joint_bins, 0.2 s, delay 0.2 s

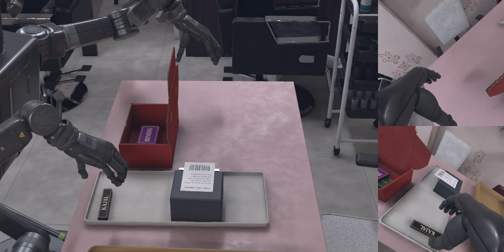R joints 106 81 -76 129 87 -71 44, 423 -267 114, -3 18 -98, 99 17 0, 67, tips 15 6 125, 21 88 126, 4 88 125, -13 88 121, -27 89 109. L joints 90 50 -49 101 63 -97 38, 563 278 157, 0 0 -100, -100 0 0, 96, tips 15 12 123, 21 -106 124, 4 -106 125, -13 -107 122, -28 -104 102. Torso joints 185. Base. Camera 824 -1255 908, -16 83 -54, 98 17 -3

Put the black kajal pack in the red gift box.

122 134 125 134 122 135 130 114 128 133 128 128 124 128 128 123 128 128 123 128 129 125 128 128 128 128 128 128 128 128 255 128 128 128 128 128 128 128 128 128 128 128 128 128 128 128 128 128 128 128
